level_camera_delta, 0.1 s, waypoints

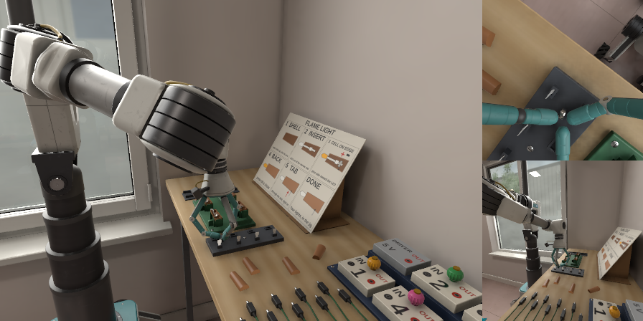R -44 491 730, 9 99 -13, -46 15 88, 11, tips 0 -12 168, 10 6 168, -10 6 168. Base. Camera 492, 0 33 95, 100 0 0

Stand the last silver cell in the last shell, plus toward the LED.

R501500499500500500489t500506500i496497500m504497500 B500500500
